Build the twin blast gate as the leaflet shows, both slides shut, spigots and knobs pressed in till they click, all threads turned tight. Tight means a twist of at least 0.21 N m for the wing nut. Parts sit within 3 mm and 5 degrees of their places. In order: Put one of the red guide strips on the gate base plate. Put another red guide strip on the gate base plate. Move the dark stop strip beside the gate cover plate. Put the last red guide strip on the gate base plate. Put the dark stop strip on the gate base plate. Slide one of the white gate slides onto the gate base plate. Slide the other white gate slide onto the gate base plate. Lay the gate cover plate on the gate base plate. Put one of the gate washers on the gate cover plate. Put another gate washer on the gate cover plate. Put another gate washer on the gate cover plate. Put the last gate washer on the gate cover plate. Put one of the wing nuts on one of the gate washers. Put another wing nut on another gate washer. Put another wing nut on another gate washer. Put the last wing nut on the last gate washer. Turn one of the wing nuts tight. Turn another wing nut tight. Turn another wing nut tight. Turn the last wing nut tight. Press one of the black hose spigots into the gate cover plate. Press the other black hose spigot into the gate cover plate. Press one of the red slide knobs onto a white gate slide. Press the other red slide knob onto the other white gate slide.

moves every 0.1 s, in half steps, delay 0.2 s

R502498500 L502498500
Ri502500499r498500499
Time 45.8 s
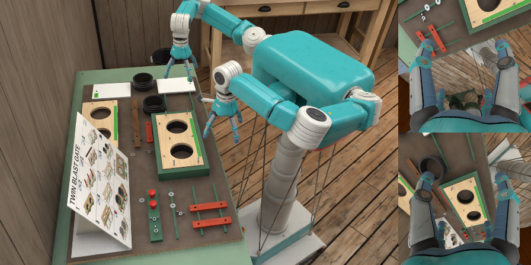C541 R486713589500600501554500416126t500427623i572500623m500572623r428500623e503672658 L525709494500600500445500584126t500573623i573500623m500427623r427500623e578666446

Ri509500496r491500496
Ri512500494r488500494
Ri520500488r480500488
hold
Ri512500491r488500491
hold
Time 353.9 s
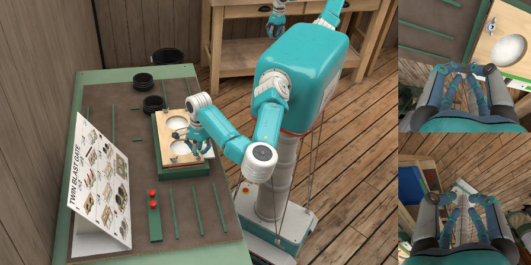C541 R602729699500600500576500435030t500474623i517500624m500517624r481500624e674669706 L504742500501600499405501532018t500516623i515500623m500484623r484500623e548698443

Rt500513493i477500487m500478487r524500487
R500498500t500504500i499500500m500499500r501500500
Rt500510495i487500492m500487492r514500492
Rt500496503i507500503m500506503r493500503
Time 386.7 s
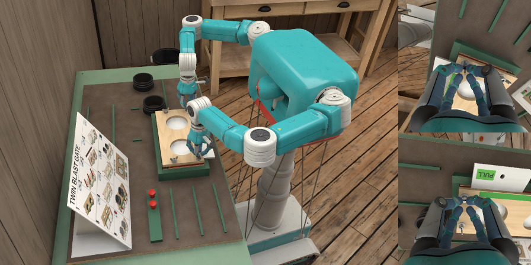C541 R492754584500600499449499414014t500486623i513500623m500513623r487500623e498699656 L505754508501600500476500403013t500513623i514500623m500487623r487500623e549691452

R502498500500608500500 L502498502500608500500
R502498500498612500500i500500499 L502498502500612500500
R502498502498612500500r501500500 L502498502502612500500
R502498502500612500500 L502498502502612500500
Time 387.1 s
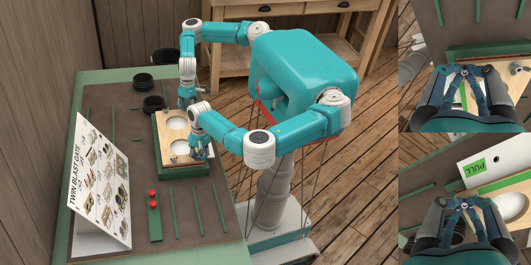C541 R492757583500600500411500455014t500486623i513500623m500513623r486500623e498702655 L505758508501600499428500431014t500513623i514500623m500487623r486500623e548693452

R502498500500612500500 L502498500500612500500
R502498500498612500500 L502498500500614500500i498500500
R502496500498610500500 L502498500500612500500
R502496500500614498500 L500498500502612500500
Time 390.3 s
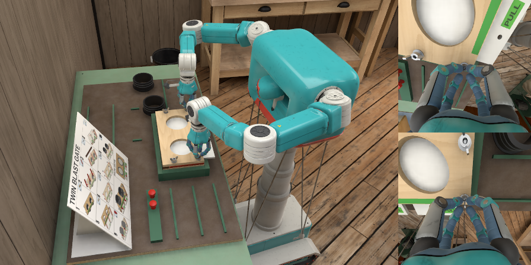C541 R492753584500600499549501587014t500486623i514500623m500513623r487500623e498703656 L505753508501600499521500598014t500513623i513500623m500486623r487500624e548688452

R500496500500390500500 L502498502498390500500
R502496502500390500500 L502496500498390500500
R502496502500390500500 L502496500500390500500
R502498500500390502500 L502498500500390500500
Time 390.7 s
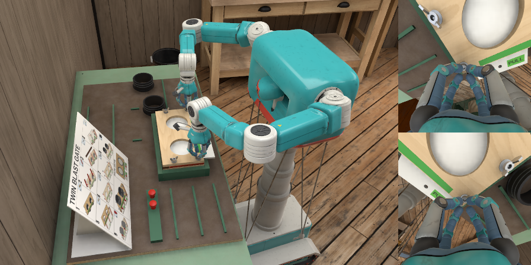C541 R492753583500600499470501595014t500486623i514500623m500513623r487500623e498702656 L505753508501600499444501583014t500513623i513500623m500486623r487500623e548687452

R502498500500390502500 L502498500500390500500
R502498500500390500500 L502498502498390500500
R502498500502390500500 L502496502498390500500
R502498500500390500500 L502496500500390500500
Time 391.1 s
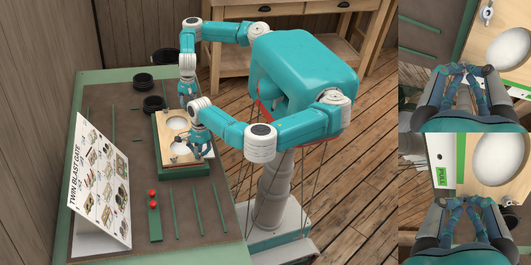C541 R492753584500600499410500544014t500486623i514500623m500513623r487500623e498700656 L505753508501600500401501516014t500513623i513500623m500486623r487500623e548687452

R502496500500390500500 L502498500500388500500
R502496500500390502500 L502498500500390500500
R500498502500390502500 L500498502498392500500
R500498502500396500500 L500496500498398500500
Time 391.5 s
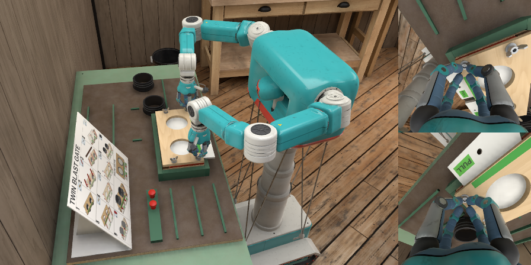C541 R492753584500600499406500465014t500486623i514500623m500513623r487500623e498699656 L505753508501600500421501439014t500513623i513500623m500486623r487500623e548686452

R502496500500436500500 L502496500500436500500
R502496500
L502498500500496500500
hold
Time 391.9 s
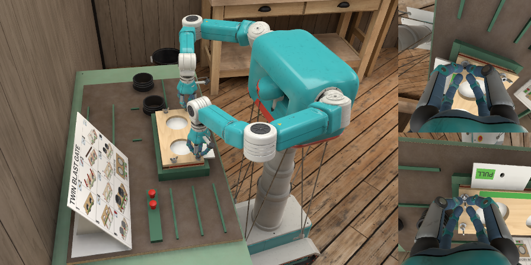C541 R492753584500600499449499414014t500486623i514500623m500513623r487500623e498698656 L505753508501600499476500403014t500513623i513500623m500486623r487500623e548686452

R502502502 L502500502
R502518500500502500500e500502496 L502516500500506500500
R502532500500510500500e502512498 L502532500500516500500
R502524500500546500500 L502524500500548500500
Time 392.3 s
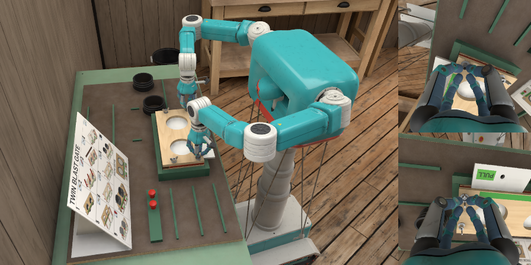C541 R492753584500600499450499413014t500486623i514500623m500513623r487500623e498698656 L505753508501600499478500403014t500513623i513500623m500486623r487500623e548686452

R502508500500582500500 L502508502500580500500
R502498500500598500500 L502500502502596500500
R502496500500602500500 L502498502502598500500
R502498500500602500500 L502498502502598500500
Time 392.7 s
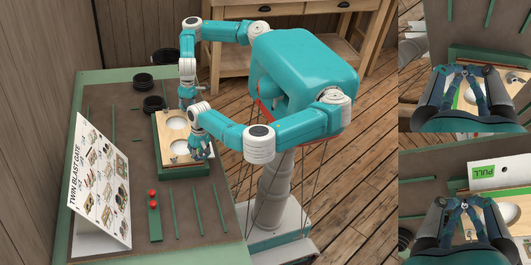C541 R492758584500600499425499434014t500486623i514500623m500514623r487500623e498701656 L505758508501600499447500415014t500514623i513500623m500486623r487500623e548688453

R502498500500602500500 L502496502500598500500
R502498502498604500500 L502496502500598502500
R502498502498604500500t500501500 L502498504502600500500
R502496502500604500500t500501501m500499501 L502498504502600500500
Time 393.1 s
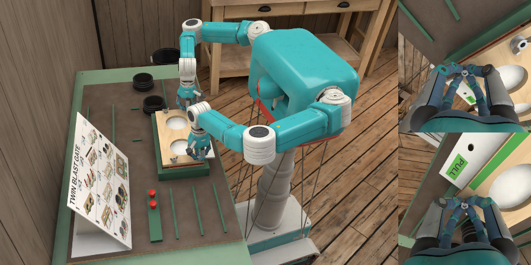C541 R492758583500600500400500503015t500486623i514500623m500514623r487500623e498703655 L505758508501600499404501472014t500514623i513500623m500486623r487500623e548689453

R502498500500602500500 L502494504500590500500
R502498500500602500500 L502478502500542500500
R502498502500596500500 L502462502500486500500
R502498502500562500500m500498499 L502468502500434500500
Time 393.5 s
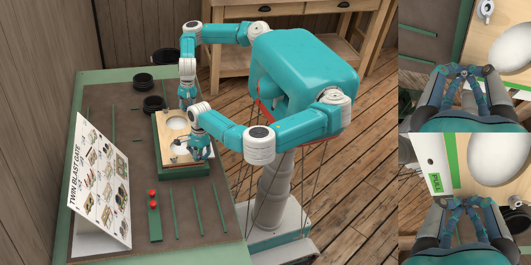C541 R492758583500600499429500571014t500486624i514500623m500514624r487500623e499705655 L505758508501600499409501541014t500513623i514500623m500486623r487500623e548689453

Rt500501499 L502486500500400500500
R502498500500504500500 L502496500500386500500e500492500
L502498500498384500500
Rt500501499 L502496500498384500500
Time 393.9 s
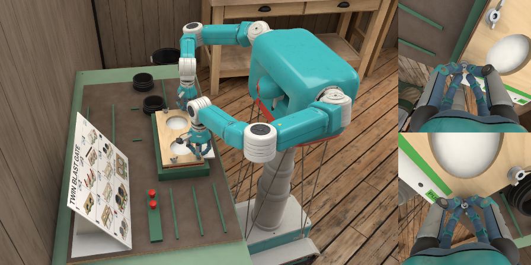C541 R492758584500600499468500595014t500486624i514500623m500514624r487500623e499707655 L505753508501600500400501504014t500513623i514500623m500486623r487500623e548686452

Rm500498499 L502498500498384500500
L502498500500382500500
L502498502500390500500
Rm500498498 L502496500500430500500
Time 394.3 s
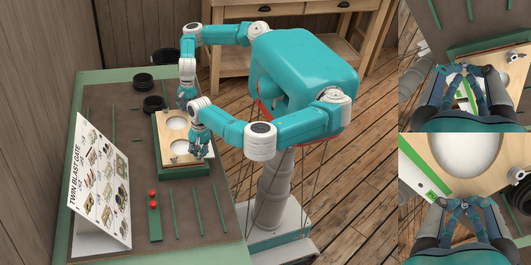C541 R492758583500600500468500595014t500486623i514500623m500514624r487500623e499707655 L505753508501600499432500427014t500513623i514500623m500486623r487500623e548685452

hold
hold
Rm500498499 L502498502500500500500
hold
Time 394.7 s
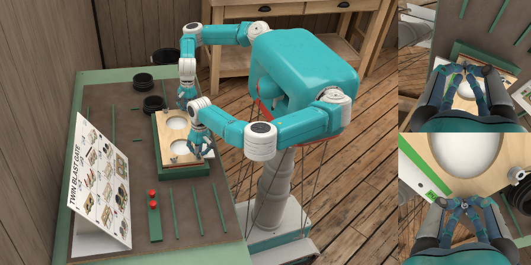C541 R492758583500600500468500595014t500486623i514500623m500514623r487500623e499707655 L505753508501600500478500403014t500513623i514500623m500486623r487500623e548685452

L502500500
Rt500502499 L502516500500504500500
L502532500500514500500
L502524500500540500500
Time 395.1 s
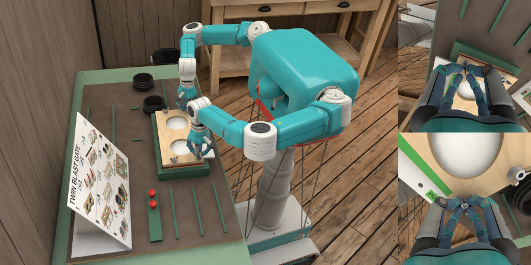C541 R492758583500600499468500595014t500486623i514500623m500514623r487500623e499707655 L505754508501600500477500403014t500513623i514500623m500486623r487500623e548685452

L502506500500564502500
L502498502500576502500
Rm500497499 L502498502500580500500
Rt500501500 L502498502500582500500
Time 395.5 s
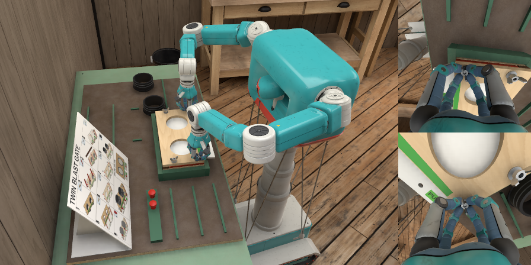C541 R492758583500600500468500595014t500487623i514500623m500514623r487500623e499707655 L505758508501600500446500416014t500513623i514500623m500486623r486500623e548688453

L504498502500576500500r500500501
L504496500500548500500i499500500
L502496500
Li498500500
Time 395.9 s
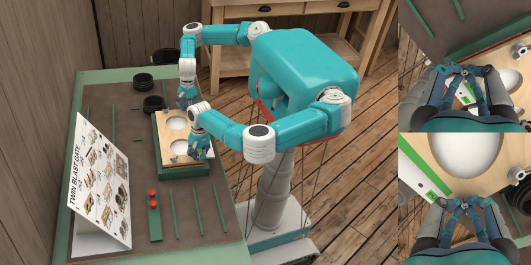C541 R492758583500600500468500595014t500486623i514500623m500514623r487500623e499707655 L505758508501600499410501457014t500513623i514500623m500486623r486500623e548688453

L502498502
Li498500500
Lr500500499
Rt500506500i496500500m500494500r505500500 Lt500495500i493500499m500506499r506500499
Rm500495500
Ri495500500m500494500r505500500 Lt500500499i493500499m500505500
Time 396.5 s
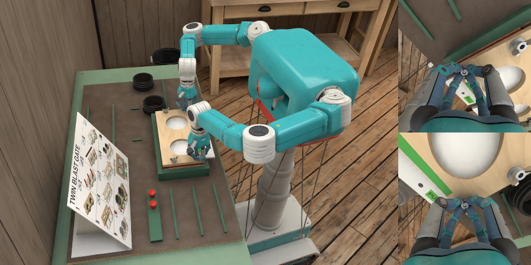C541 R492758583500600499468500595014t500487623i514500623m500514623r487500623e499707655 L505758508501600499409501459014t500513623i514500624m500486623r486500624e548688453

Rt500504498i496500498m500494497r504500498 Lt500501499i498500499m500500499r505500499
Rt500509494i489500493m500486492r512500493 Lt500493496i489500494m500508495r509500495
Rt500514491i482500488m500480487r518500488 Lt500487494i482500489m500515491r516500490
Rt500515491i481500488m500479487r520500487 Lt500484492i476500485m500520488r522500486
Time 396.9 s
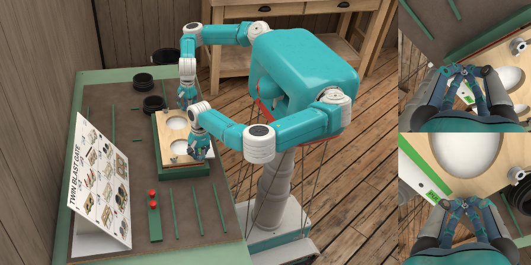C541 R492757583500600499468500595011t500489625i512500624m500513625r489500624e499707655 L505758508501600499409501459011t500513623i513500625m500489624r488500624e548688453

Li477500486m500520488r520500487
R502498502498516500500 L502498502500516500500r519500488
R502498502498544500500 L502498502500544500500
R502498502500566500500 L502498502502562500500
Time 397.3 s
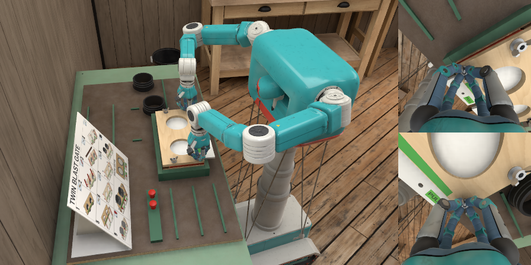C541 R492758583500600500468500595009t500490623i511500622m500512624r490500623e499707655 L505758508501600499409501459007t500510623i512500624m500490623r490500623e548688453

R502498500500572500500 L502498500502568500500
R502498500500572500500e500502500 L502498502502570500500
R502498502500574500500 L502498502500570500500
R502498502500574500500 L502498502502570500500
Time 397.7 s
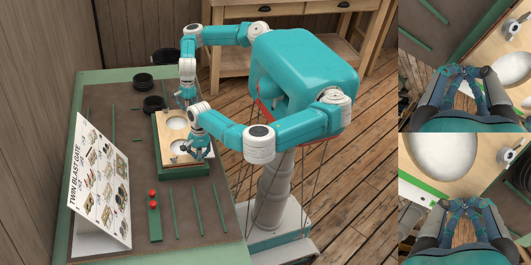C541 R492758583500600499508501600009t500490623i511500622m500512624r490500623e499708655 L505758508501600499400501497007t500510623i512500624m500490623r490500623e548689453

R502498500500574500500 L502498502502570500500
R502498500498574500500 L502498502502570502500
R502498502498574500500 L502500502500570502500e500494500
R502498502500572500500 L502500502500570500500
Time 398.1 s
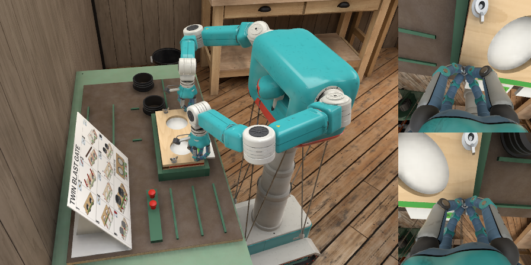C541 R492758583500600500558500581009t500490623i511500622m500512624r490500623e500709655 L505758508502600499411502546007t500510623i512500624m500490623r490500623e548689453

R502498500500574500500 L500498502502570498500i478499487r518499489
R500498500500564500500 L500498502502560498500
R502498500500546500500 L500498502502544500500
R502498500500532500500i483500490m500479487r518500489 L502500502500532502500i478499487m501520488r518499489
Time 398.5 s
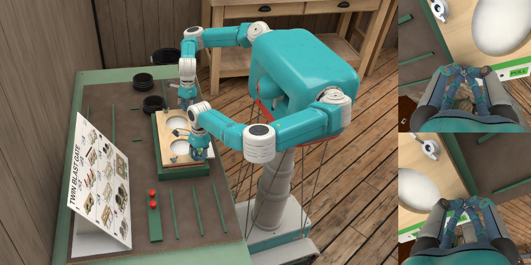C541 R492758584500600499591500541009t500490623i511500622m500512624r490500623e500712655 L505758508501600499444502583007t500510623i512500624m500490623r490500623e548688453

R502498500498528500500 L502498502500526500500i478499487m501520488r518499489
R500498500498526500500 L502498502500524500500t500485492i478499487m501519489r518499489
R500498500500526500500 L502500502502526500500i478498486m501519488r518498489
R502498500500528500500 L502500502502526500500t500485491i478498486m501520488r518498489
